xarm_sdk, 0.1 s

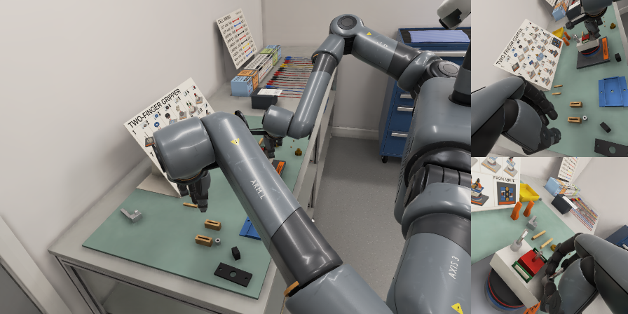R 512 -102 106, 6 -7 -100, 40 -91 9, 2, tips 16 33 107, 25 56 109, 6 45 64, -14 42 57. L 481 319 252, 0 0 -100, -70 71 0, 12, tips 17 -32 123, 25 -62 125, 6 -61 124, -13 -40 66. Base. Camera 166 668 660, 45 -70 -55, -87 -48 -9
right.set_servo_cartesian([512.5, -102.3, 105.7, 174.9, -1.4, 23.7])
right.set_gripper_position(15)
right.move_thumb(16.4, 32.6, 107.0)
right.move_index(24.8, 56.2, 108.6)
right.move_middle(5.6, 45.3, 63.6)
right.move_ring(-13.5, 42.4, 56.7)
left.set_servo_cartesian([481.4, 318.6, 252.5, -180.0, 0.1, -135.4])
left.set_gripper_position(111)
left.move_thumb(16.8, -32.4, 123.2)
left.move_index(24.8, -61.7, 124.6)
left.move_middle(5.6, -61.1, 124.2)
left.move_ring(-13.1, -40.3, 66.5)
base.move(0.0, 0.0, 0.0)

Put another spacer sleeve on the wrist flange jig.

right.set_servo_cartesian([512.7, -102.2, 105.0, 174.9, -1.4, 23.7])
right.set_gripper_position(0)
right.move_thumb(18.4, 38.6, 106.0)
right.move_index(23.8, 49.8, 105.0)
right.move_middle(5.6, 44.8, 64.0)
right.move_ring(-13.4, 42.0, 57.0)
left.set_servo_cartesian([481.8, 318.5, 252.3, -180.0, 0.1, -135.4])
left.set_gripper_position(226)
left.move_thumb(16.3, -21.9, 125.2)
left.move_index(25.8, -74.7, 125.6)
left.move_middle(5.6, -68.1, 125.7)
left.move_ring(-13.2, -40.3, 69.5)
